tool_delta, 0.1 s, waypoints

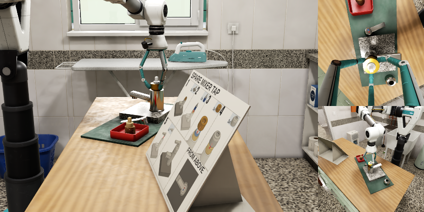R -10 351 1563, 0 100 0, -46 0 89, 43, tips 0 -27 199, 25 13 199, -24 15 199. Camera 484, 0 27 96, 100 0 0

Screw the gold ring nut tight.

R499501500500500553486t500518495i475487492m522484492
